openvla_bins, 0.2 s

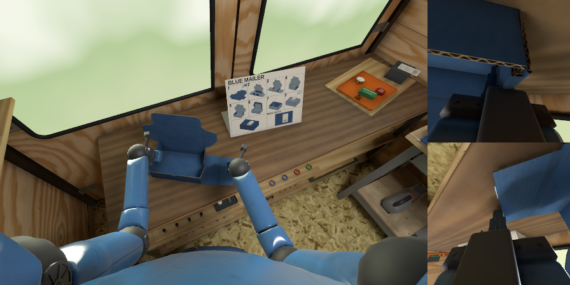R 109 120 923, 8 12 99, -99 -12 9, 0. L -273 68 962, 6 11 99, -99 -12 7, 13. Base. Head 0 56. Camera 860, 0 -56 -83

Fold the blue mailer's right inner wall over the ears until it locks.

125 121 119 128 128 128 1 128 128 128 128 128 128 19 128 128 128 128 128
